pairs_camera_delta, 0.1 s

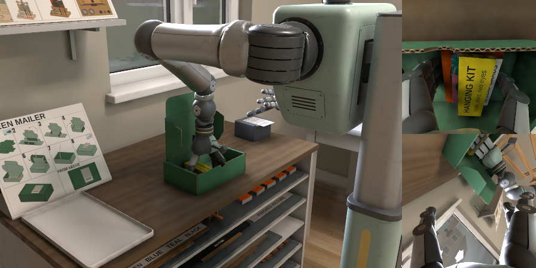R 205 -98 1488, -94 27 -20, 13 -26 -96, 126, tips 0 -75 145, 23 96 135, 0 74 147, -23 102 129. L 12 138 1344, 1 94 33, -76 22 -62, 110, tips 0 63 146, 23 -64 147, 0 -64 147, -23 -66 147. Base. Camera 1382, -1 -94 -34

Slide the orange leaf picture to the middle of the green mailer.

R: position x=+0 y=+0 z=+0 thumb thumb_x=+0 thumb_y=+1 thumb_z=+0 index index_x=+0 index_y=+5 index_z=-4 middle middle_x=+0 middle_y=-1 middle_z=+0 ring ring_x=+0 ring_y=+1 ring_z=+0 | L: position x=+0 y=+0 z=+0 rotation rx=-0.1 ry=+0.0 rz=+0.1 grip=-18 thumb thumb_x=+0 thumb_y=-11 thumb_z=+2 index index_x=+0 index_y=+7 index_z=+2 middle middle_x=+0 middle_y=+6 middle_z=+2 ring ring_x=+0 ring_y=+7 ring_z=+2 | base forward=+0 left=+0 turn_left=+0.0
